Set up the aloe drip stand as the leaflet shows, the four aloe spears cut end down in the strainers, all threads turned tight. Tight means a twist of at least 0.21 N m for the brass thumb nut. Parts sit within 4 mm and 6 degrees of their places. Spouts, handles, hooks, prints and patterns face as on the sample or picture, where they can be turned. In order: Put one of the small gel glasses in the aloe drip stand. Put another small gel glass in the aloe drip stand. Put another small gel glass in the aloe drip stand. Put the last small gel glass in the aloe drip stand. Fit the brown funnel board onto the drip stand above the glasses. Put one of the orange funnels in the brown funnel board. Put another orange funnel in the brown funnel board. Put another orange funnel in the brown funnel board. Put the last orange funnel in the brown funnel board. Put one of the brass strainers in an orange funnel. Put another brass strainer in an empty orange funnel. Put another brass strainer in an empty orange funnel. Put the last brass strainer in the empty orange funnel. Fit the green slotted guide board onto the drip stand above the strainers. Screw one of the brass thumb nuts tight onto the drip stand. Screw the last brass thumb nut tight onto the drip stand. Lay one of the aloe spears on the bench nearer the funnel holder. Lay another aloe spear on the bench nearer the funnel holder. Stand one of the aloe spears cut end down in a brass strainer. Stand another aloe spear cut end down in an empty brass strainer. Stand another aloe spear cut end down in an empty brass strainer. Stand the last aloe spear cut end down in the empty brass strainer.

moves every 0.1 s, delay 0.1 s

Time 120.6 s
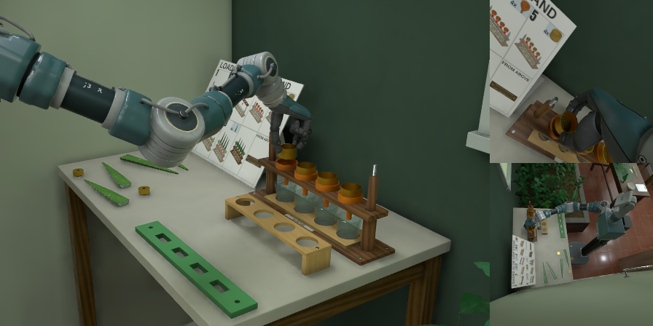C520 R526610574501600500583499555039t515518624i524572626m507572625r490543556l478541551e466575487

R497509499
R498510500
R499509500
R498506501
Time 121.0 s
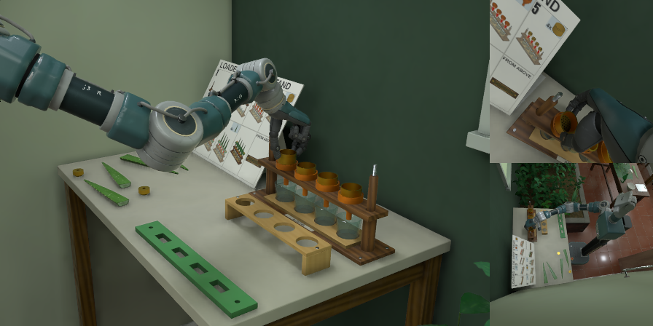C520 R526614573500600500584500555039t515518624i524572626m507572625r490543556l478541551e465577487

R498503500
hold
hold
hold
